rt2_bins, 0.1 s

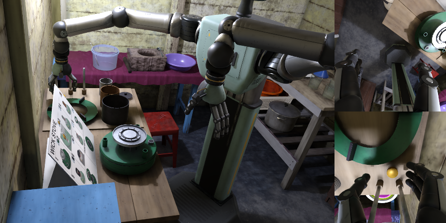R 523 -636 75, 1 0 -100, 90 -44 1, 84, tips 0 -57 145, 23 44 147, 0 44 147, -23 44 147. L 447 186 322, 0 0 -100, 0 -100 0, 126, tips 0 76 145, 23 -74 147, 0 -74 147, -23 -74 147. Base. Camera 1170 642 846, -65 -56 -52, -71 69 14

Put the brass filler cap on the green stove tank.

0 128 127 128 128 128 127 123 128 130 128 128 124 128 128 124 128 128 124 128 128 128 128 128 128 128 0 128 128 128 128 128 128 128 128 128 128 128 128 128 128 128
